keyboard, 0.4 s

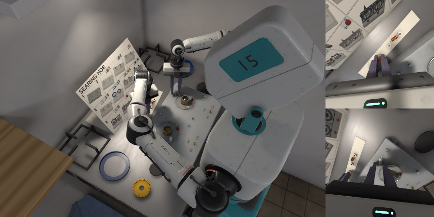R 61 951 792, -1 98 -21, 100 0 -3, 24. L -95 990 691, 0 100 0, 89 0 46, 11. Base. Camera 1032, -1 81 58, 100 1 0

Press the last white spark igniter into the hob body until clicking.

R> r14 w4 k11 L> d27 r41 s20 q9 x11
